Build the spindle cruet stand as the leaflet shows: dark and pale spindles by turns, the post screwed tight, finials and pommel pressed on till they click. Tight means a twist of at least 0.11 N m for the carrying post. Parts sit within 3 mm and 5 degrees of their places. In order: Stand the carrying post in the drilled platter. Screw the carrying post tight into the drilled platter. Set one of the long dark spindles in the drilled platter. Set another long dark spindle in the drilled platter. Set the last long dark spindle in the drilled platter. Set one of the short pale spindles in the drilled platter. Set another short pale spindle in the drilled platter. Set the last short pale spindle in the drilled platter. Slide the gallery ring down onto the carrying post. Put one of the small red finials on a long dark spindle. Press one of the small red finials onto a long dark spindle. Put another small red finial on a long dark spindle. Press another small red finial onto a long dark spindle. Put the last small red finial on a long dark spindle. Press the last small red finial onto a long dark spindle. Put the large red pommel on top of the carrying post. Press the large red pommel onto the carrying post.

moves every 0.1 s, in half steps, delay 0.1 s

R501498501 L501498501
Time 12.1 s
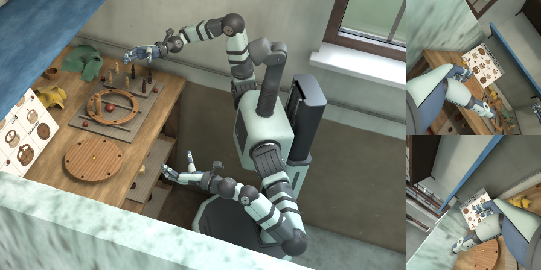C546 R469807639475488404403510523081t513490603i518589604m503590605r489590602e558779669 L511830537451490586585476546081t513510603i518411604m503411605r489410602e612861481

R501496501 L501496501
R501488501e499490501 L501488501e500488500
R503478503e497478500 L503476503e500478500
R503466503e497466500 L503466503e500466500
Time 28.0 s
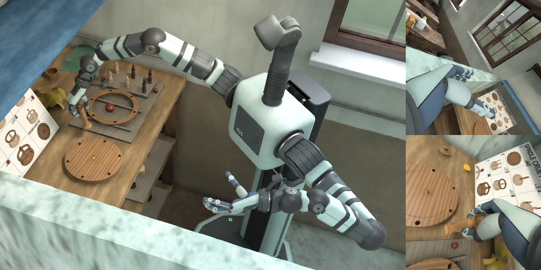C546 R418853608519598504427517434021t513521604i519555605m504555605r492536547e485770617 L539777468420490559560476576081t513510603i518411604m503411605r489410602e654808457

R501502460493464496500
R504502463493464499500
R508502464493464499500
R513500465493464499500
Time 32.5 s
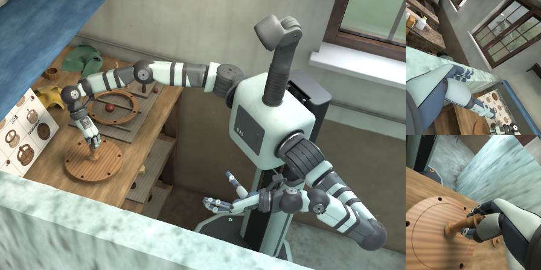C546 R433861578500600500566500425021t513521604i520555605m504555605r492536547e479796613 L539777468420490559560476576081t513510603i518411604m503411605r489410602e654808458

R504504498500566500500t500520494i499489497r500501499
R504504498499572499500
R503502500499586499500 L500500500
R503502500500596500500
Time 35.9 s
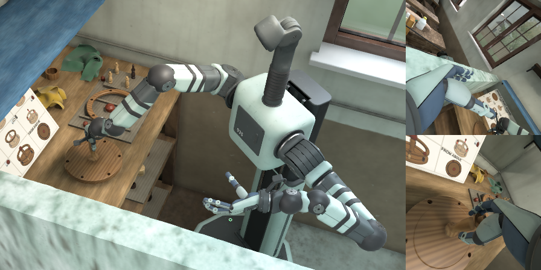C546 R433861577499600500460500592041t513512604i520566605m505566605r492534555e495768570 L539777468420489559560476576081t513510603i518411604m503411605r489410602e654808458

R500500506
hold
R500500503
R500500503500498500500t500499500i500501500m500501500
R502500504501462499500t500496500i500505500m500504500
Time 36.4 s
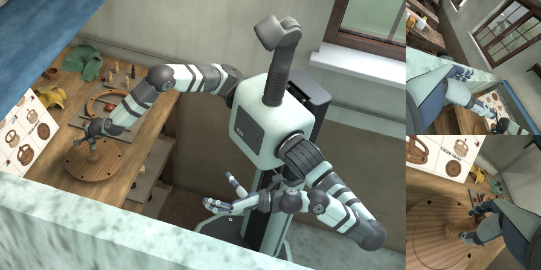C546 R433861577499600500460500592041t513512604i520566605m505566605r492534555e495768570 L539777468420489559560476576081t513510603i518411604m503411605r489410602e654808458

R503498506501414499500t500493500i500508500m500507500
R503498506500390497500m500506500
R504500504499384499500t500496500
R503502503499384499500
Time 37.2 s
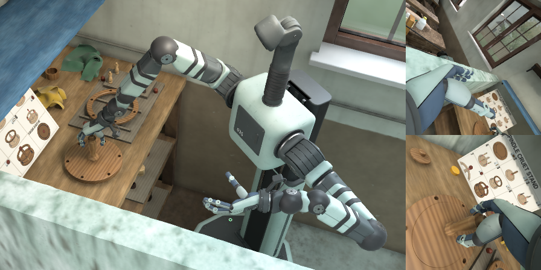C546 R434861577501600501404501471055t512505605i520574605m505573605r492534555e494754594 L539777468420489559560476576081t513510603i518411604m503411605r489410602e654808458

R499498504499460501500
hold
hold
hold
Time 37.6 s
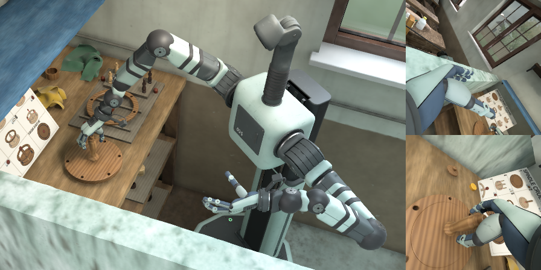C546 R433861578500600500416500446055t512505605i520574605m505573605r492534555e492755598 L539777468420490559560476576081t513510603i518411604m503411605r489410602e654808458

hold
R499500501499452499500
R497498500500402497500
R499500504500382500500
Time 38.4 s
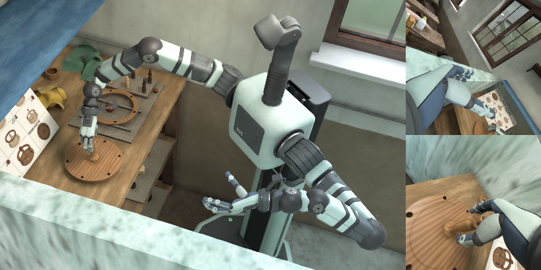C546 R433861577500600500506500400055t512505605i520574605m505573605r492534555e481778610 L539777468420490559560476576081t513510603i518411604m503411605r489410602e654808458

R502500504500424500500t500507500i500497500m500497500e486606528
R500500508501434501500t500501500i500499500m500499500
R502496507501438499500i500498500e495560490
R504496501500458497500t500498500
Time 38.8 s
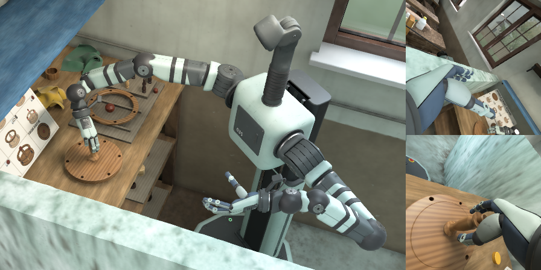C546 R432862578499600500557501418051t512508605i520572605m505572605r492534555e479796613 L539777469420490559560476576081t513510603i518411604m503411605r489410602e654808458

R506494497499482499500
hold
hold
R504500501
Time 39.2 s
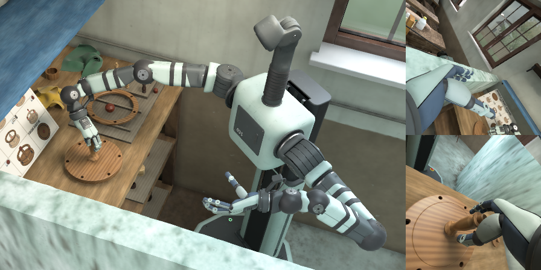C546 R433861578500600500567500426052t512507605i520571605m505572605r492534555e479797612 L539777468420490559560476576081t513510603i518411604m503411605r489410602e654808458

hold
Rt500502500i500497500m500497500
Rt500506500i500494500m500494500
Rt500509500i500491500m500491500
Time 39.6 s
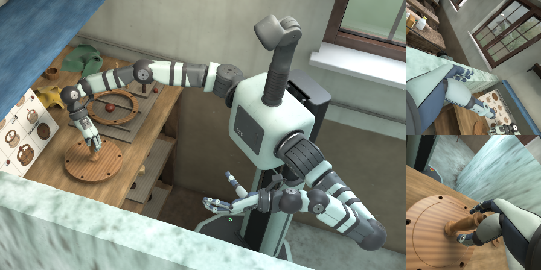C546 R433861578500600500567500426049t512508605i520570605m505570605r492534555e479797612 L539777468420490559560476576081t513510603i518411604m503411605r489410602e654808458

Rt500511500i500490500m500489500
Rt500511500i500489500m500489500
Rt500510500i500492500m500489500
Rt500504500i500499500m500495500
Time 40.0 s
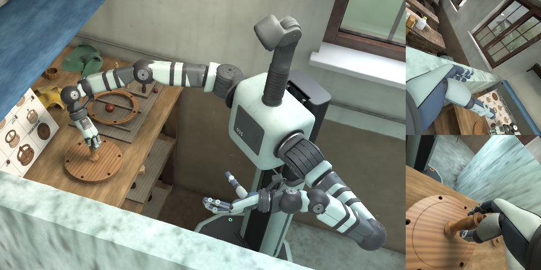C546 R433861578500600500567500426025t512520605i520558606m505558606r492534555e479797612 L539777468420490559560476576081t513510603i518411604m503411605r489410602e654808458

Ri499497499m500498499
Rt501509497i499494498m500495497r500500499
Rt501514496i499491498m500493497r500500497
R501498501500510500500
R501498501501536501500t501514496i499491498m499492497
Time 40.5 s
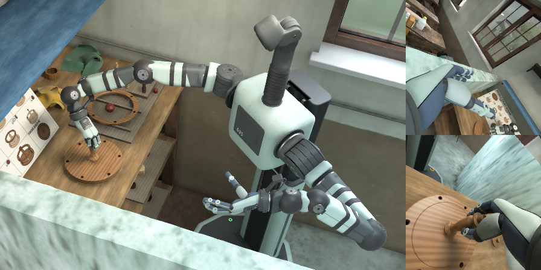C546 R433861578500600500567500426022t512522604i521557605m506556605r492534553e479797612 L539777468420490559560476576081t513510603i518411604m503411605r489410602e654808458

R503498500501558501500r500500498
R503498500497570500500t502516495i498490497m499491496r500500498
R503496500497582500500t502518495m500491497r500500498
R503496500499596501500t502519494r500500498
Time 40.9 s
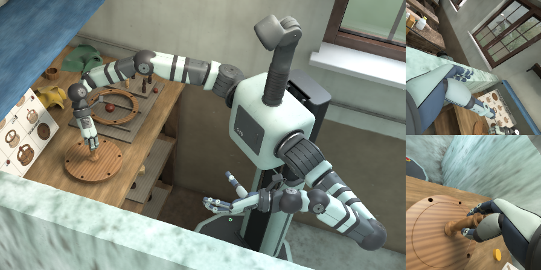C546 R433861578501600500530500404021t512522604i521556605m505555605r492534551e481781612 L539777469420490559560476576081t513510603i518411604m503411605r489410602e654808458

R500496500501606501500t503520494i498490498r500501498
R501496501501614501500r500501498
R501496501500616503500i498490497r500501498
R500498500500616503500e536438460
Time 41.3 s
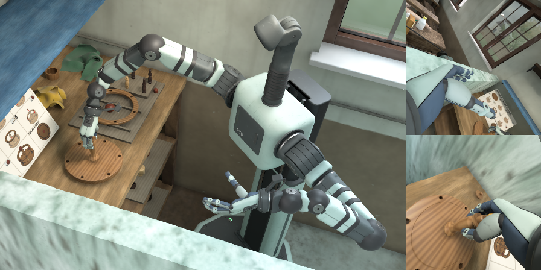C546 R433861578501600500452500412021t512522604i520556606m505555605r492535548e488761605 L539777468420490559560476576081t513510603i518411604m503411605r489410602e654808458

R500498500501616501500
R500496500501614501500
R500496500501612501500
R500496500500612503500
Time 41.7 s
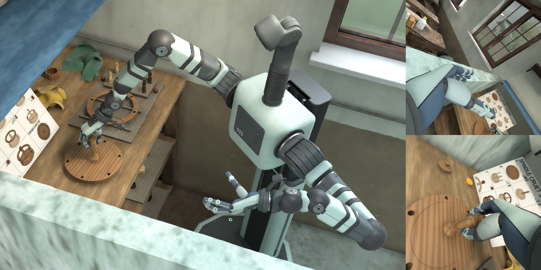C546 R433861578501600500403501477021t513522605i520556605m505555605r492535547e495754591 L539777468420490559560476576081t513510603i518411604m503411605r489410602e654808458

R500496500500612503500
R499496501500618503500
R499494501500620503500
R500494500500620500500
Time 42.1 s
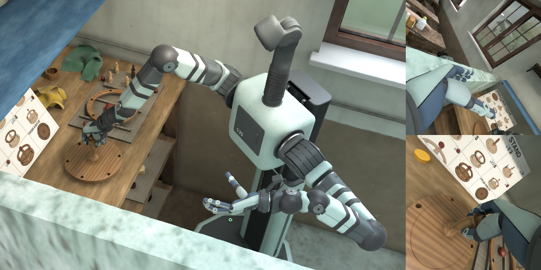C546 R433862578500600500418500557021t512522605i520556605m505555605r492535547e496761575 L539777468420490559560476576081t513510603i518411604m503411605r489410602e654808458

R503496500500598500500t501512497i499494499m500495498
R504496498499552501500t500501500i500499500m500499500
Rt500499500i500501500m500501500
hold
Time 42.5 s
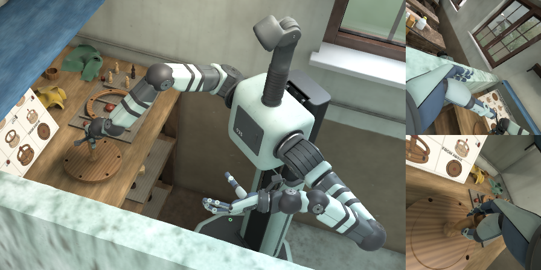C546 R433862578499600500461500592024t512521605i520557606m505557606r492535547e494768571 L539777468420490559560476576081t513510603i518411604m503411605r489410602e654808458

Rt501499499i500500499m500500499
R501500501t500499500i500500499m500501500
Rt500496500i500504500m500504500
Rt500495500i499506500m500508499r500499504
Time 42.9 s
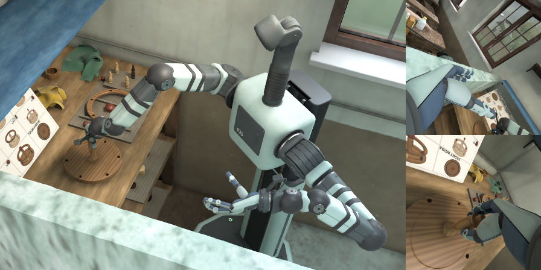C546 R433861578500600500461500592027t512519604i521559605m505558606r492535547e494768571 L539777468420489559560476576081t513510603i518411604m503411605r489410602e654808458

Rm500506499
Ri500502500m500503500r500499505
Rr500499505
Rm500499500
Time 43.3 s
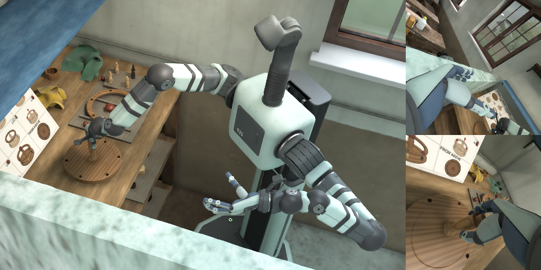C546 R433861577500600500461500592037t512515604i520564605m505565605r492534552e494768571 L539777468420490559560476576081t513510603i518411604m503411605r489410602e654808458

R500500503501478499500t500497500i500503500m500502500
R499500504501432499500t500494500i500506500m500506500
R499498504500398500500
R503498503499386499500
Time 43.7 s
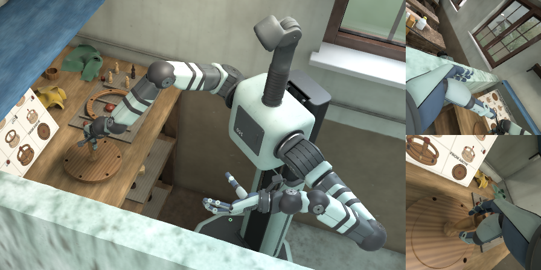C546 R433861577500600501433500574044t512511604i520568605m505568605r492533555e496761575 L539777468420489559560476576081t513510603i518411604m503411605r489410602e654808458

R504500501499384499500
R501502501499386499500
R499502501499386499500
R499500501499388499500
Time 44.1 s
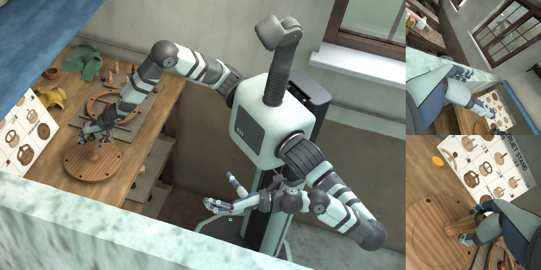C546 R433861577501600501400501499048t512509604i520570605m505570605r492533555e495754591 L539777468420489559560476576081t513510603i518411604m503411605r489410602e654808458

R499500504499386499500
R500500503497384500500
R500500503497382500500
R500498503499382499500
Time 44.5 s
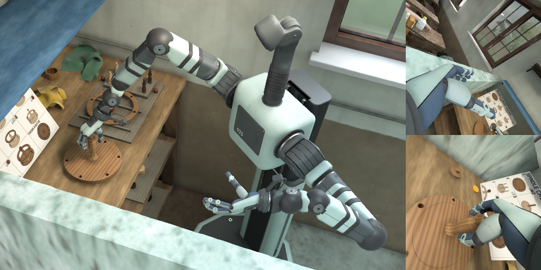C546 R433861577500600500434500425048t512509604i520570605m505570605r492533555e489760606 L539777468420490559560476576081t513510603i518411604m503411605r489410602e654808458

R502500504501384499500t501502500i500498500m500498500
R503500503500392500500t501506500
R504500501499400499500t500501500i499500500m500499500
R503500503500412497500t500503500i500497500m500497500
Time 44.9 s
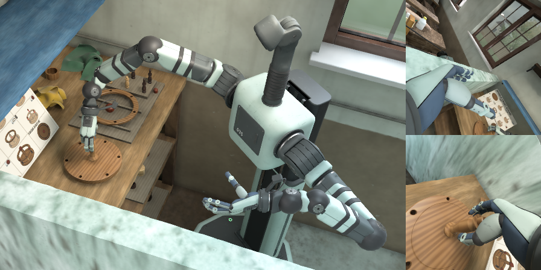C546 R433861577500600500510500401044t513512604i520568605m505569605r492533555e481779612 L539777468420490559560476576081t513510603i518411604m503411605r489410602e654808458

R500500506501422499500t500503500i500498500m500498500e484608518
R499498507501430501500t500499500i500499500m500499500e493576499
R504494504500444500500t500501500i500498500m500498500
R507496498499470499500t500506499i500496499m500496499
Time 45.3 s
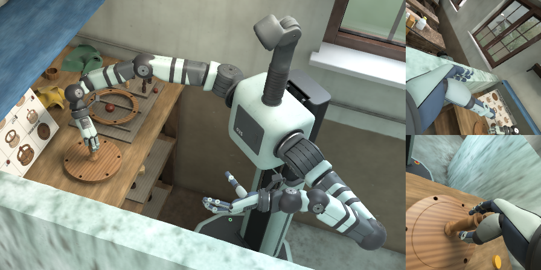C546 R432861578500600500561500421041t513513604i520567605m505567605r492533555e479796613 L539777469420490559560476576081t513510603i518411604m503411605r489410602e654808458

R504496498t500501500i500499500m500499500
Ri500499500m500499500
R504498501
hold
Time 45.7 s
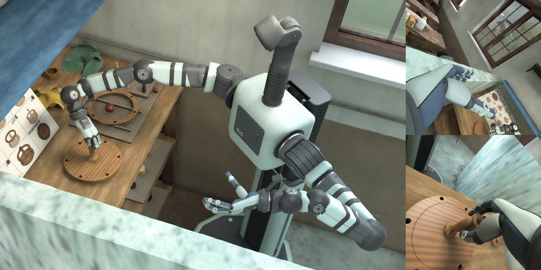C546 R433861578500600500567500426037t513515604i520565605m505564605r492533555e479797612 L539777468420490559560476576081t513510603i518411604m503411605r489410602e654808458

hold
Rm500501500
hold
R504498498
hold
